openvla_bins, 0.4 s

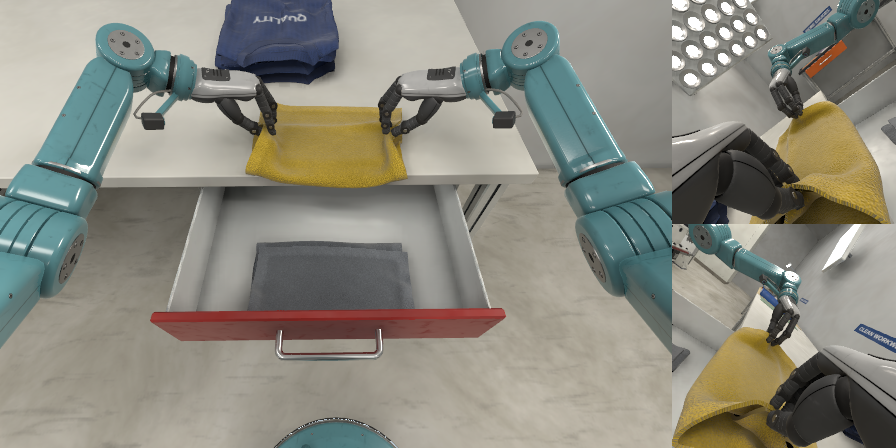R 103 -172 577, -36 47 80, -89 -43 -15, 0, tips 16 41 123, 21 56 125, 4 55 125. L -126 -173 580, 36 46 81, -89 44 15, 0, tips 15 -36 126, 21 -53 126, 3 -50 127. Base. Head 0 56. Camera 1239, 0 -56 -83

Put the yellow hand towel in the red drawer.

129 125 116 125 131 124 0 128 128 128 128 128 128 128 128 128 127 123 113 125 124 131 0 128 128 128 128 128 128 128 128 128 128 128 128 128 128
